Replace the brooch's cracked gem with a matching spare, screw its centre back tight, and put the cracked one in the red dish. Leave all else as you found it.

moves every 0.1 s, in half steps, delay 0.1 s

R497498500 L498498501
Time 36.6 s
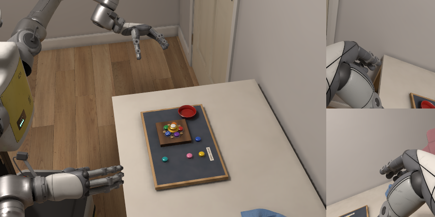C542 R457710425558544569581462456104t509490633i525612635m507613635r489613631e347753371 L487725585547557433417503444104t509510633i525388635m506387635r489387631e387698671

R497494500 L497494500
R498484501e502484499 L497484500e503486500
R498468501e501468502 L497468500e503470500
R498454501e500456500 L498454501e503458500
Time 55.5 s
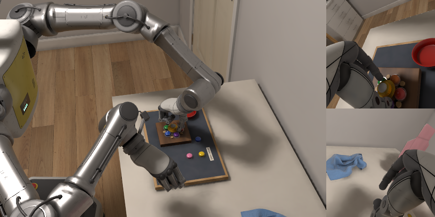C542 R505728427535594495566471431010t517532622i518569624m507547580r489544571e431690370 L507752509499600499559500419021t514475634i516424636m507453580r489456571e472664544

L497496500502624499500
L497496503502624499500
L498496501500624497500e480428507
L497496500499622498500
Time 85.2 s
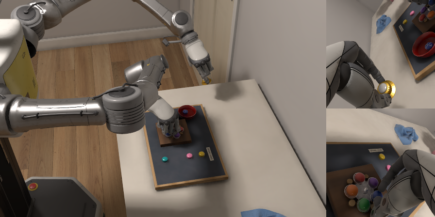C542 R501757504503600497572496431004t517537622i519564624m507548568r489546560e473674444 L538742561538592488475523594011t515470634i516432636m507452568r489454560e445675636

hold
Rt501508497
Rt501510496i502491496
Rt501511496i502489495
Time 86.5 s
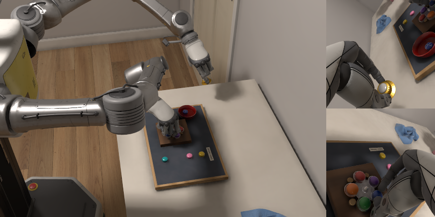C542 R501757504504600497572496431004t517536622i519564624m507548568r489546560e473674444 L538742561538592488475523594011t515470634i516432636m507452568r489454560e445675636

Rt500498500i500503500m500499502r500499502
Rt499496500i499505500m500499506r500499505
Rm500498508r500499506
Rt500498500m500499508r500499506
Rm500500506r500499505
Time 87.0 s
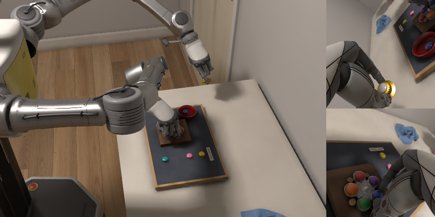C542 R501757504504600497572496431010t517532622i518569624m507546575r489545566e473674444 L538742561538592488475523594011t515470634i516432636m507452568r489454560e445675636

Rr500499504
R497494497r500499503
R498488494m500500501
R499474480500500494500 L491496487498492501500
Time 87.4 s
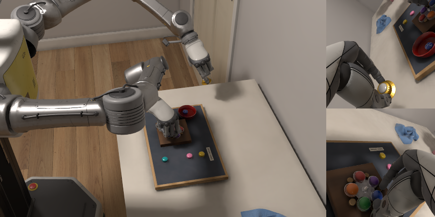C542 R501757504504600497572496431010t517532622i518570624m507547579r489543571e473674444 L538742561538592488475523594011t515470634i516432636m507452568r489454560e445675636

R499460462499500490500 L482498470494482505500
R496448435498500483500 L467498444489466509500
R496444413497500479500 L453498419484450512500
R497446399499500477500 L443494401481440514500
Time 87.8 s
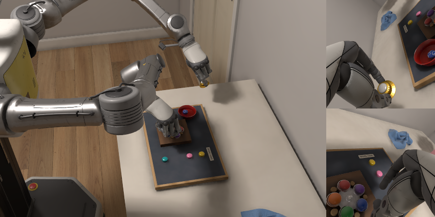C542 R502748494513599497571488431010t517532622i518570624m507546580r489543571e470665433 L533742553535593489457526586011t515470634i516432636m507452568r489454560e447667633

R499452395499500480500 L440496396479434515500
R501462391498500486500 L441498401480432517500e553428402
R502468390496500490500 L443502406484432519500e556462399
R502472390498500491500 L447508411490436522500e557486398
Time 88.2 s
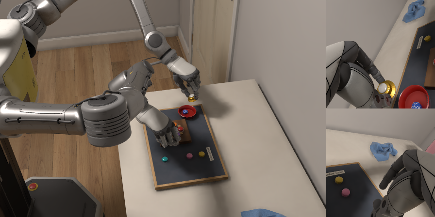C542 R502739471526597496570479431010t517532622i518570624m507546580r489543571e462657413 L521742532529595490420530552011t515470634i516432636m507452568r489454560e457651614

R501474388498500494500 L450514414497440527500t503489498i502512496e555488384
R501476385498500494500 L455518420502446533500e546476373
R501476385498502494500 L460520426505452533500e535470366
R501476391499502493500 L467516441507462526500
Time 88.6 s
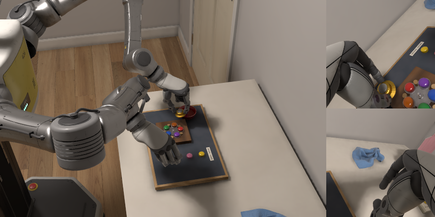C542 R503734451530595495569475432010t517532622i518570624m507546580r489543571e452653397 L512745518514599495403515517012t515470634i517433636m507452568r489454560e464648596

R500476397499500493500 L476510460506474519500
R500480421 L487502479504486510500
R500486448497500497500 L495500494501496504500
R499492477
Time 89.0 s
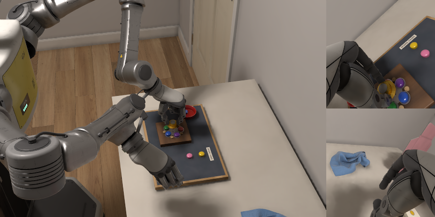C542 R504730428534594495568472432010t517532622i518570624m507546580r489543571e433651379 L506747508500600501400500496012t515470634i517433636m507452568r489454560e467644579

R498496494
hold
R498498501
hold
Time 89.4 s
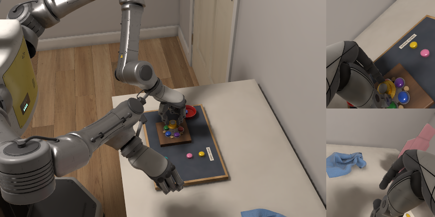C542 R504729426534594494568471432010t517532622i518570624m507546580r489543571e432651378 L506748509500600500400500497012t515470634i517433636m507452568r489454560e467644579

hold
hold
R498496507 L500498506
hold
hold
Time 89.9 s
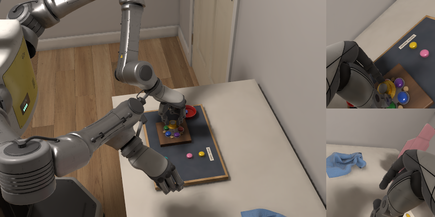C542 R504729426534594494567471432010t517532622i518570624m507546580r489543571e433651378 L507748509500600500400500497012t515470634i517433636m507452568r489454560e467644580

hold
L498504501
L498510501
L498514501
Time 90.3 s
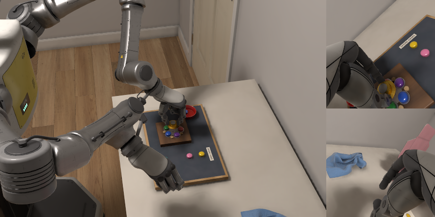C542 R504729426534594494567471432010t517532622i518570624m507546580r489543571e433651378 L507748509500600500400500497012t515470634i517433636m507452568r489454560e467645579

L498514501t503488497
L498512501
L498508501500502500500
L498504501500516500500
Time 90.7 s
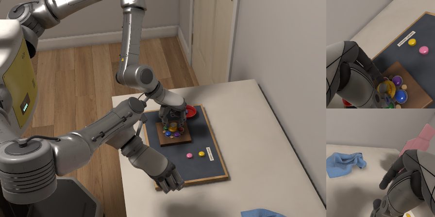C542 R504729426534594494567471432010t517532622i518570624m507546580r489543571e433651378 L507751509500600500400500497012t515470634i517432636m507452568r489454560e468647579

L497500503500532500500e497504527
L497498503499554498500
L498498501497574500500e489506560
L500500503498596501500
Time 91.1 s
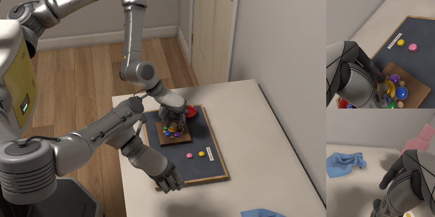C542 R504729426534594494568471432010t517532622i518570624m507546580r489543571e433651378 L507752508500600501406500533011t515470634i517432636m507452568r489454560e467649588

L500500503498612501500
L497500503497618500500
L498498501497620500500
L500498503497620500500e512484437
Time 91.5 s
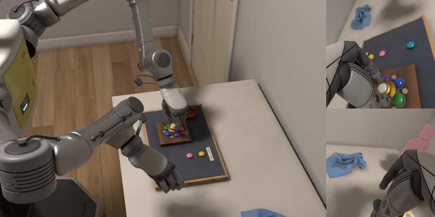C542 R504729426534594494567471432010t517532622i518570624m507546580r489543571e433651378 L507752508501600500461500592011t515470634i516432635m507452568r489454560e465646591

L500498500498620501500e523516432
L497498500500620500500e533560450
L497498503500622500500e538594462
L500500506501620502500e538604449
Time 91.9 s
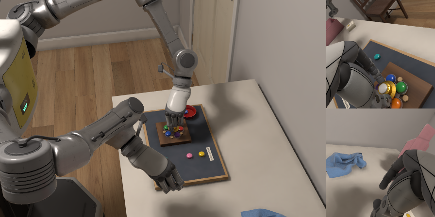C542 R504729426534594494567471432010t517532622i518570624m507546580r489543571e433651378 L506752508502600499547500588012t515470634i517433635m507452568r489454560e470654581

L500500506503620503500e531594420
L500500503503620500500
L500500500503620500500
L500500500503620500500
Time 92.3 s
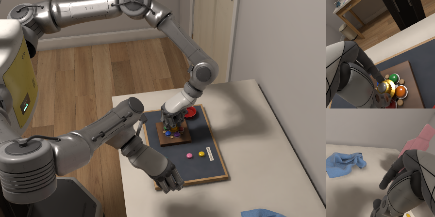C542 R504729426534594494567471432010t517532622i518570624m507546580r489543571e433651378 L507752509501600499598500521011t515469634i516431636m507452568r489454560e475668563

L500500500501620502500
L498498501502620499500
L498500501502620499500
L498500501502620499500e487472451
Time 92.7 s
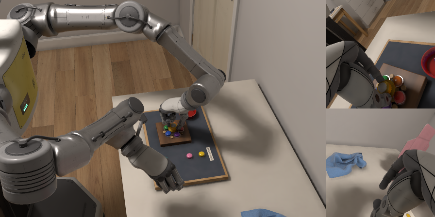C542 R504729426534594494567471432010t517532622i518570624m507546580r489543571e433651378 L507752509500600499585499448011t515469634i516431636m507452568r489454560e473669550

L500498500502622499500
L500498500502622499500
L500500500502620499500
L500500500499620498500
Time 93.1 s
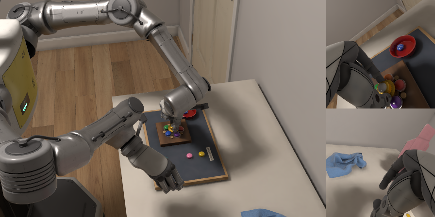C542 R504729426534594494567471432010t517532622i518570624m507546580r489543571e433651378 L507752509499600500514500401011t515469634i516431636m507452568r489454560e470658543

L500498500499620498500
L498498501500620500500e482440528
L500500500500618500500
L500500500499618498500
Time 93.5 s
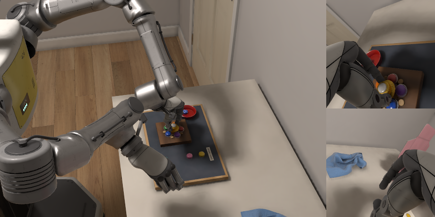C542 R504729426534594494568471432010t517532622i518570624m507546580r489543571e433651378 L507752509499600500425500434011t515469634i516432635m507452568r489454560e466642550

L498498501499614498500
L498498501500600500500e495478562
L498500501500582500500
L498498501499560498500
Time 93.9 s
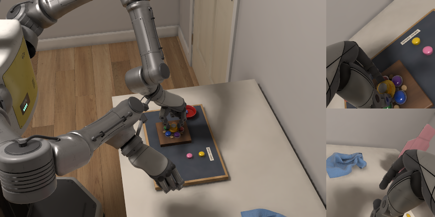C542 R504729426534594494567471432010t517532622i518570624m507546580r489543571e433651378 L507752509500600501400500503011t515469634i516432635m507452568r489454560e464636563

L497498503497538500500
L497500503498520501500
hold
L500498503
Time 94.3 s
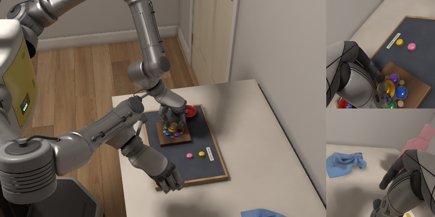C542 R504729426534594494567471432010t517532622i518570624m507546580r489543571e433651378 L507752509500600501402500522011t515469634i516432635m507452568r489454560e464635568

L500498503499498498500
hold
hold
L498500501500498500500t502492498i501509497
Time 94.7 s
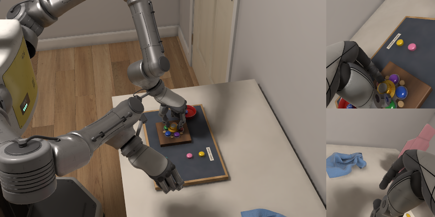C542 R504729426534594494567471432010t517532622i518570624m507546580r489543571e433651378 L507752509500600500402500521011t515469634i516432635m507452568r489454560e464635568

L498500501500494500500t500497499i500503499
L498498501500490500500t500501500i500499500
L498496501500482500500
L498496501500462500500i500499500e501504467
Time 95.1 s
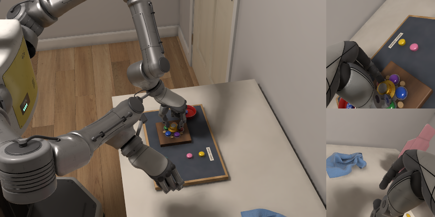C542 R504729426534594494567471432010t517532622i518570624m507546580r489543571e433651378 L507752509500600500401500516013t515471634i516431635m507452568r489454560e464636567

L498496501500440500500t500501500i500499500
L497498500500412500500t500502500i500497500
L497498500502390499500t499505500i500494500m500501503r500501503
L497500503502380499500m500500505r500502506e511544421
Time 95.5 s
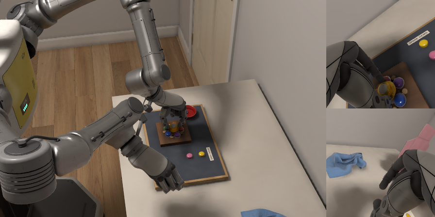C542 R504729426534594494567471432010t517532622i518570624m507546580r489543571e433651378 L507751509500600500411500455018t515474634i516427635m507452568r489454561e465639555

L497500503502378499500t500502500m500500508r500503507
L496498501500378500500t500499500m500500507r500501506
L496500501501376502500m500500502r500500505
L498500501501376502500m500500502
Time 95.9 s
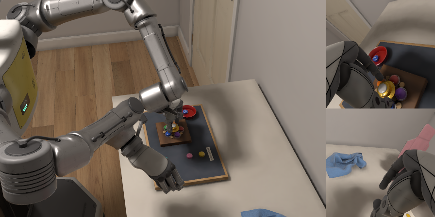C542 R504729426534594494567471432010t517532622i518570624m507546580r489543571e433651378 L507751509501600500467500405021t514475634i516424635m507453576r489457568e467647546

L498500501500378500500m500501503r500500502
L497500503500378500500e517576498
R497498503 L497500503500376500500m500500502
L497498503499378498500m500499501
